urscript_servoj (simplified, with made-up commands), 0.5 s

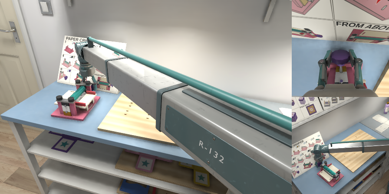R joints 43 85 269 269 -3 -83 43, 775 -698 36, 0 -7 -100, -100 -7 1, 49. Torso joints 635. Base. Camera 279 109 529, 17 -84 -52, -97 -23 5
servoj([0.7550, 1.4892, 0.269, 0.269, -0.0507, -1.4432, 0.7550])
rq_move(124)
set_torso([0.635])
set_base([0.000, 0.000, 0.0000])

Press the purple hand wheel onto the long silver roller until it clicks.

servoj([0.7477, 1.4892, 0.265, 0.265, -0.0512, -1.4348, 0.7631])
rq_move(149)
set_base([0.000, 0.000, 0.0001])
